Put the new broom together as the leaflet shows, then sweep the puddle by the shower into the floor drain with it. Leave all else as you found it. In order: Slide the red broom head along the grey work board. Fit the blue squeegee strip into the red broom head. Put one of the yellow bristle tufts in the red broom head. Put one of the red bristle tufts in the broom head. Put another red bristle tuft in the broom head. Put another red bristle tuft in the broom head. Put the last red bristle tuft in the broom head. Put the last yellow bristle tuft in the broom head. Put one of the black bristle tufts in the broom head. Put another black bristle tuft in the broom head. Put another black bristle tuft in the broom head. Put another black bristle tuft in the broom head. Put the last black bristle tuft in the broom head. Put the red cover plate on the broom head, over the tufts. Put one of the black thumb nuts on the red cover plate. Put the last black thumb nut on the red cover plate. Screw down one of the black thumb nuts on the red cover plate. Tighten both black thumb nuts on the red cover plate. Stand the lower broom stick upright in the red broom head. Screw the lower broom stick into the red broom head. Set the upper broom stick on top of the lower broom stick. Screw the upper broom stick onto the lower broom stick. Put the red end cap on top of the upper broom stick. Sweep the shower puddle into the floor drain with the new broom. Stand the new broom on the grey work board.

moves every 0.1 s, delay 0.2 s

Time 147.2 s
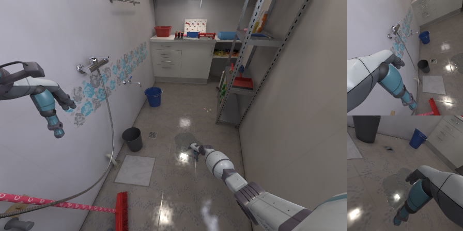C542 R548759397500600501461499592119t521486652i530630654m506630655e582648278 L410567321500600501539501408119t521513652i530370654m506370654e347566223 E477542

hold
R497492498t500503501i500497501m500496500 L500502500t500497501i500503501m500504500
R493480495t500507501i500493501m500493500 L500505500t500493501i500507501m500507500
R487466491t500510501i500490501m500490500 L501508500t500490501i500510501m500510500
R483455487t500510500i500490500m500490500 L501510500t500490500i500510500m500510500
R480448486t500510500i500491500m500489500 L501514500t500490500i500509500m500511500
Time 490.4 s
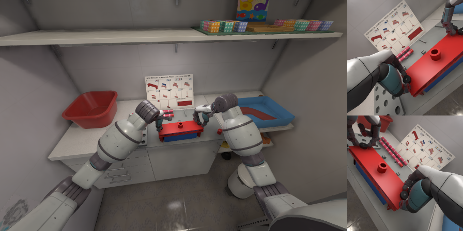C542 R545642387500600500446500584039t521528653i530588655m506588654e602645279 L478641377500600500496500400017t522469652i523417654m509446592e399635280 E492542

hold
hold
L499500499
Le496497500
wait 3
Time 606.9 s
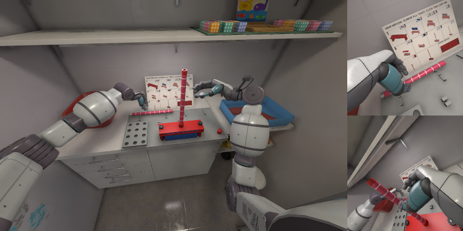C542 R531581384403526499498499600042t521527654i530589655m506589654e574653282 L445641431521598504504504400029t522467653i530417654m506417655e378594299 E492542

R490484497499504515500e495507487 L494516513497494512500
R493490498499503511500e496506489 L496513509498496509500
R496494499500501506500e497503494 L498507505
Re499501497 L500501502500500502500
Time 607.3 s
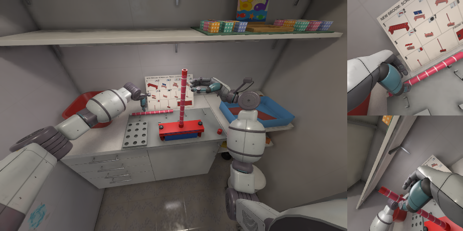C542 R526572382400502504504500600042t521527654i530589655m506589654e572656275 L441649436502600500513500401029t522467653i530417654m506417655e388592308 E492542

L500502499500500501500
hold
hold
hold
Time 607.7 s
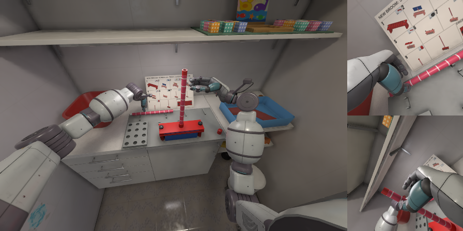C542 R526571382400500504504500600042t521527654i530589655m506589654e572656275 L441650437500600500513500401029t522467653i530417654m506417655e389592309 E492542

R500501499
L500500498
R499501499
hold
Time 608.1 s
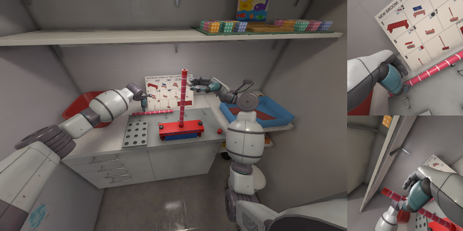C542 R526571382400500504504500600042t521527654i530589655m506589654e572656275 L441650437500600500513500401029t522467653i530417654m506417655e389592309 E492542

hold
hold
hold
R495500500e503500499 L501508502
R488500500e507500498 L502517504
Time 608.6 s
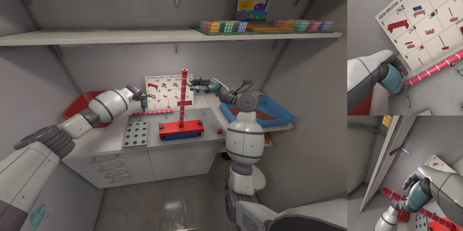C542 R526572382400500504504500600042t521527654i530589655m506589654e572656275 L441649437500600500513500401029t522467653i530417654m506417655e389592309 E492542

R481500500e510500497 L502526505
R479500500e505500498 L502527506
R481499500e503500499 L501524504
R485500500500500501500e504500498 L501519501
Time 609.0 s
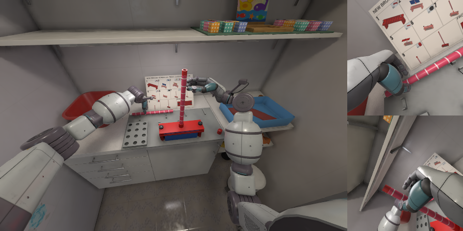C542 R521571382400500504504500600042t521527654i530589655m506589654e574656274 L441657438500600500513500401029t522467653i530417654m506417655e391594309 E492542

R492500500e505500499 L499511499
hold
L500500500
hold
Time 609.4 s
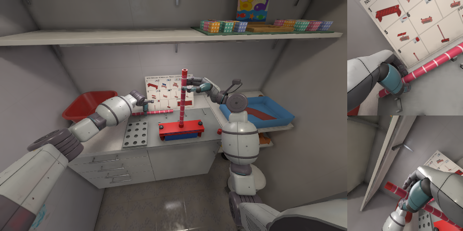C542 R515571382400500504504500600042t521527654i530589655m506589654e576656274 L442663439500600500513500401029t522467653i530417654m506417655e394597309 E492542

hold
Rt500505500i500495500m500497501 L500501500t500496500i500503500m500504500
Rt500506500i500494500m500496501 L500502500t500494500i500504500m500506500
Rt500506500i500494500m500495500 Li500504500
Rt500505500i500493500m500494500 Lt500501500i500505500m500501500
Rt500505500i500493500m500494500 Lt500496499i500502499m500503499
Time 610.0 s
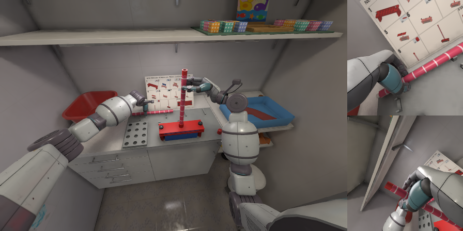C542 R516571382400500504504500600035t522530654i530585655m506586655e576656274 L442663439500600500513500401024t522464653i530420654m506420655e394597309 E492542

R500501500t500505500i500496500m500495500 L500498500t501485496i500508498m500506498
Rt500505500i500500499m500494500 L500487500t502474492i499513495m500509496
R500500499t500501499i500497499m500499499 L500473499500500499500t503472490i499516494m501510496
Rt500510497i499490497m500496498 L501457494500500496500t503472490i499517494
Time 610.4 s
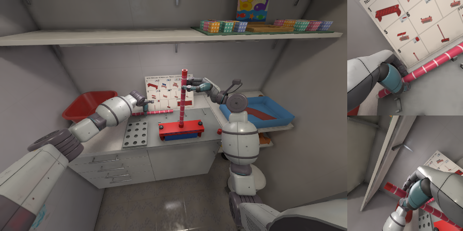C542 R516571382400499504504500600023t522536654i530579655m506580655e576656274 L442663439500600500513500401021t522463653i530422654m506422655e394597309 E492542

Rt501521493i499483495m500493496 L503451485501500492500e475487490
Rt503529490i499481493m500491496 L505453476502500486500e467493481
Ri500481494 L506458469502500482500e464500474
L508464465501500480500e465505470
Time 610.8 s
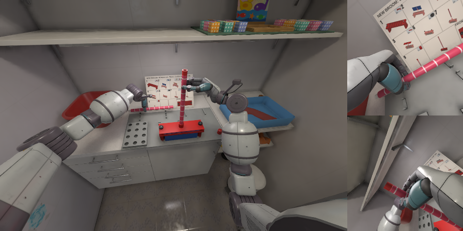C542 R515571382400499504504500600020t522537653i530577654m506578654e576656273 L443649436505600501513500401019t522462653i529423654m506422654e388593307 E492542

Rt503527491 L509464465502500479500e467505469
L509462466502500479500
L509463466502500479500
L509461467502501479500
